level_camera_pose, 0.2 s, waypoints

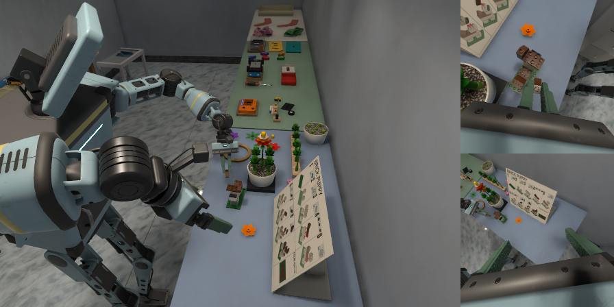R -60 436 373, 46 82 35, 60 0 -80, 110. L -44 837 921, 5 83 -55, -100 0 -9, 15. Base. Camera 1753, -2 63 78, 100 3 0
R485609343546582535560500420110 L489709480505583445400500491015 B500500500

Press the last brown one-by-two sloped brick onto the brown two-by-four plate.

R485609343547582534559500419110 L489708472490583446402500518000
